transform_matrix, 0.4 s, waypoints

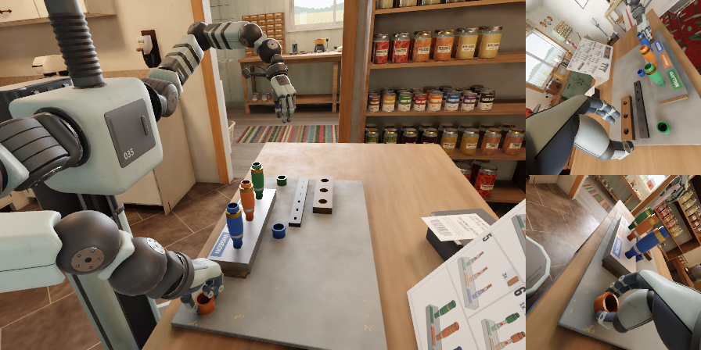R 365 -239 29, 0 1 -100, 31 95 0, 27, tips 13 20 104, 20 59 105, 6 60 105, -8 34 53. L 435 276 218, 0 1 -100, -56 83 0, 39, tips 12 -13 105, 20 -65 106, 5 -65 105, -9 -34 55. Base. Camera 582 -566 460, -23 86 -45, 97 22 -8
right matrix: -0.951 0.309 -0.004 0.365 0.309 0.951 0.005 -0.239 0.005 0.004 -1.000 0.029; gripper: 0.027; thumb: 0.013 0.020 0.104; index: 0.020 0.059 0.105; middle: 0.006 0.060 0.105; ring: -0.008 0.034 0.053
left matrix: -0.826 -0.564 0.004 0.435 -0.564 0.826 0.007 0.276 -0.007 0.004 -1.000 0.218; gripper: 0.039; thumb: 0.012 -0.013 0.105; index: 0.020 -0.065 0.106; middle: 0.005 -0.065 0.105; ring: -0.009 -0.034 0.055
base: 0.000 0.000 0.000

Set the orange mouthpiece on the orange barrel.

right matrix: -0.951 0.309 -0.004 0.365 0.309 0.951 0.005 -0.239 0.005 0.004 -1.000 0.032; gripper: 0.012; thumb: 0.013 0.029 0.102; index: 0.020 0.056 0.104; middle: 0.005 0.054 0.104; ring: -0.008 0.034 0.051
left matrix: -0.826 -0.564 0.004 0.435 -0.564 0.826 0.006 0.276 -0.007 0.003 -1.000 0.218; thumb: 0.012 -0.014 0.105; index: 0.020 -0.064 0.106
